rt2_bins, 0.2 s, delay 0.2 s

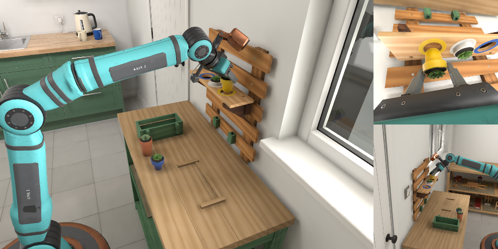R 840 -197 387, 73 3 -69, -6 100 -2, 56. Base. Camera 154 -843 767, 51 67 -54, 80 -61 0

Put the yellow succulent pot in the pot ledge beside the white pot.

0 128 129 115 127 129 128 136 128 128 128
